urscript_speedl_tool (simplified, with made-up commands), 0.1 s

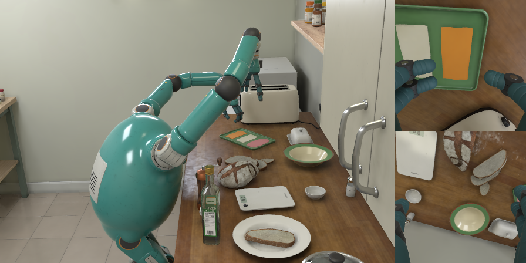R 205 566 1895, 0 100 0, -36 0 93, 126, tips 0 -75 146, 12 74 147, -12 74 147. L 155 872 2421, 5 100 2, -63 2 77, 55, tips 0 37 134, 12 -36 135, -12 -35 135. Base. Camera 1867, -2 36 93, 100 4 0

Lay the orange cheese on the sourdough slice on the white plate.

right: speedl(in_tool([0.000, 0.000, 0.000, 0.00, 0.00, 0.00]), a=5)
right: rq_move(0)
right: set_thumb([0.000, 0.000, 0.000])
right: set_index([0.000, 0.000, 0.000])
right: set_middle([0.000, 0.000, 0.000])
left: speedl(in_tool([-0.028, -0.009, 0.188, 0.01, 0.16, 0.00]), a=5)
left: rq_move(144)
left: set_thumb([0.000, 0.000, 0.000])
left: set_index([0.000, 0.000, 0.000])
left: set_middle([0.000, 0.000, 0.000])
set_base([0.000, 0.000, 0.00])
